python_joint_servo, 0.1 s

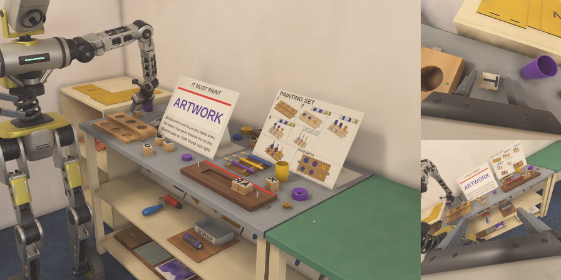R joints 23 46 0 115 -67 84 -32, 388 -172 1141, 10 92 -38, 97 -18 -18, 110. L joints -11 104 -92 92 115 -30 -25, -137 582 851, -64 -5 -76, -7 100 0, 60. Torso joints 478. Base. Camera 1851 -596 1579, -71 60 -37, 65 76 0
right.servo_j([0.397, 0.808, 0.005, 2.011, -1.175, 1.461, -0.560])
right.gripper.move(0.110)
left.servo_j([-0.194, 1.811, -1.603, 1.613, 2.014, -0.529, -0.436])
left.gripper.move(0.060)
torso.move(0.478)
base.move(0.000, 0.000, 0.000)

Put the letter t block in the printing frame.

left.servo_j([-0.196, 1.792, -1.599, 1.598, 2.007, -0.530, -0.426])
